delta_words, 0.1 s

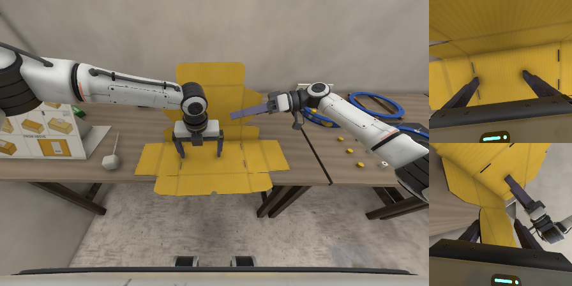R 78 331 422, -93 35 5, -27 -62 -74, 80. L -53 444 333, -1 99 12, 100 0 4, 127. Base. Head 0 49. Camera 1240, 0 75 66, 100 0 0

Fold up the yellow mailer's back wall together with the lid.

R right 3 down 12 near 19 tipaway 6 ccw 5 tipright 4 close 1 L left 2 down 15 near 1 tipleft 1 open 1 B500500500
